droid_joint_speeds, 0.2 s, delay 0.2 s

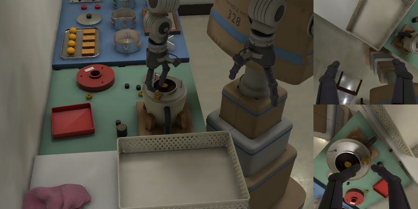R joints 110 10 -108 97 -73 17 163, 385 -119 209, 0 0 -100, 97 23 0, 25, tips 0 -21 146, 0 21 147. L joints 149 27 -119 114 -70 45 -98, 332 223 381, 0 0 -100, 0 -100 0, 126, tips 0 75 146, 0 -74 147. Torso joints 481. Base. Camera 1102 774 1103, -47 -59 -65, -78 63 0

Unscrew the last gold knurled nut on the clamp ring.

[-0.04, -0.01, -0.02, -0.02, 0.02, -0.04, 0.00, 0.93, 0.000, 0.017, -0.006, 0.000, -0.028, -0.009, 0.00, 0.00, 0.00, 0.00, 0.00, 0.00, 0.00, 0.00, 0.000, 0.000, 0.000, 0.000, 0.000, 0.000, 0.000, 0.000, 0.000, 0.00]
